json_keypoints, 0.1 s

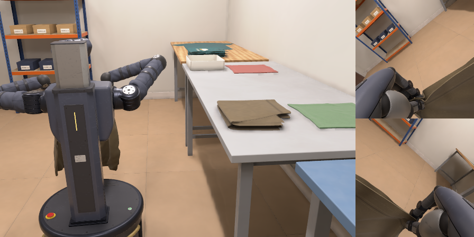R 498 -83 673, 17 -1 -98, 98 0 17, 0, tips 17 39 125, 21 49 125, 8 50 127, -12 46 121, -27 88 110. L 498 239 675, 18 0 -98, -98 0 -18, 0, tips 19 -40 125, 23 -54 126, 5 -48 126, -13 -47 121, -28 -49 109. Base. Camera -1480 -261 1230, 94 -12 -33, -14 -99 -1
{"right": {"points": [477.3, -82.4, 791.3, 488.2, -83.1, 671.4, 507.9, -83.2, 674.8], "thumb": [16.6, 38.6, 124.9], "index": [21.4, 48.8, 125.2], "middle": [8.3, 50.1, 126.9], "ring": [-12.2, 46.4, 121.3], "little": [-27.4, 87.7, 109.7]}, "left": {"points": [476.6, 239.0, 793.0, 488.4, 238.6, 673.2, 508.1, 238.6, 676.8], "thumb": [19.4, -40.1, 125.3], "index": [22.6, -53.6, 126.4], "middle": [4.8, -47.8, 126.2], "ring": [-12.9, -47.3, 121.2], "little": [-27.6, -48.8, 109.3]}, "base": [0.0, 0.0, 0.000]}

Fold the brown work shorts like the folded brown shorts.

{"right": {"points": [477.4, -82.5, 814.1, 488.4, -83.1, 694.2, 508.1, -83.1, 697.7], "thumb": [19.2, 71.5, 108.5], "index": [18.8, 30.2, 116.0], "middle": [5.4, 38.2, 120.4], "ring": [-12.3, 47.3, 121.1], "little": [-27.1, 88.9, 109.7]}, "left": {"points": [475.8, 239.4, 815.8, 487.6, 239.1, 696.0, 507.3, 239.1, 699.6], "thumb": [19.1, -73.6, 108.6], "index": [19.7, -34.4, 117.9], "middle": [5.0, -38.2, 120.6]}}
